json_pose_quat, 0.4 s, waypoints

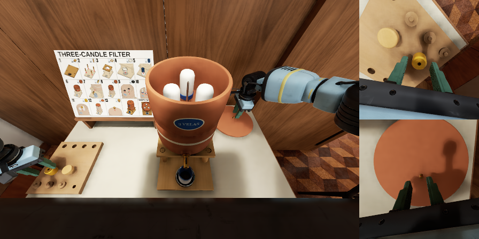R 625 -315 56, 0 -1 -100, 100 0 0, 31. L 326 545 53, 1 0 -100, -50 87 -1, 46. Base. Head 0 51. Camera 178 0 553, 63 0 -78, 0 -100 0
{"right": {"position": [0.625, -0.315, 0.056], "rotation": [0.005, 0.706, 0.708, -0.002], "gripper": 0.031}, "left": {"position": [0.326, 0.545, 0.053], "rotation": [0.003, -0.258, 0.966, -0.003], "gripper": 0.046}, "base": [0.000, 0.000, 0.000], "head": [0.001, 0.888]}

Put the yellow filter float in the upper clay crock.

{"right": {"position": [0.626, -0.315, 0.055]}, "left": {"position": [0.326, 0.546, 0.033]}}
